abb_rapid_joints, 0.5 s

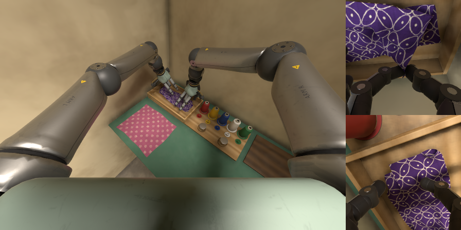R joints 96 13 -117 68 -67 13 22, 634 -119 871, 3 -1 -100, -55 83 -3, 46, tips 0 -33 145, 23 102 129, 0 30 147, -23 103 129. L joints 84 2 -95 31 -60 5 -21, 771 37 888, 29 -25 -92, 77 63 7, 0, tips 0 10 143, 23 -78 145, 0 -4 144, -23 -78 145. Torso joints 739. Base. Head 0 56. Camera 125 0 1456, 56 0 -83, 0 -100 0
T_ROB_R: MoveAbsJ [95.6,13.1,-117.3,67.5,-67.2,12.7,22.4], vmax, fine, tool0;
T_ROB_R: g_MoveTo 45.8;
T_ROB_R: Set_thumb [0.0,-33.1,144.8];
T_ROB_R: Set_index [23.0,102.3,129.5];
T_ROB_R: Set_middle [0.0,30.4,146.6];
T_ROB_R: Set_ring [-23.0,103.0,128.6];
T_ROB_L: MoveAbsJ [83.8,2.1,-95.1,31.2,-59.7,5.5,-20.8], vmax, fine, tool0;
T_ROB_L: g_MoveTo 0.0;
T_ROB_L: Set_thumb [0.0,10.0,143.5];
T_ROB_L: Set_index [23.0,-77.8,144.8];
T_ROB_L: Set_middle [0.0,-4.1,143.7];
T_ROB_L: Set_ring [-23.0,-78.0,144.8];
Set_torso [739.4];
Set_base [0.0,0.0,0.0];
Set_head [0.0,56.0];

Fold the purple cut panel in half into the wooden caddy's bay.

T_ROB_R: MoveAbsJ [96.7,17.1,-116.0,74.7,-64.3,8.1,23.0], vmax, fine, tool0;
T_ROB_R: g_MoveTo 46.4;
T_ROB_R: Set_thumb [0.0,-33.7,144.9];
T_ROB_R: Set_index [23.0,102.1,129.1];
T_ROB_R: Set_middle [0.0,30.7,146.7];
T_ROB_R: Set_ring [-23.0,102.7,128.1];
T_ROB_L: MoveAbsJ [85.5,6.0,-93.1,38.4,-60.9,3.7,-20.5], vmax, fine, tool0;
T_ROB_L: Set_thumb [0.0,-0.5,138.3];
T_ROB_L: Set_index [23.0,-78.4,144.5];
T_ROB_L: Set_middle [0.0,11.9,135.6];
T_ROB_L: Set_ring [-23.0,-78.1,144.3];
Set_base [0.0,0.1,0.0];
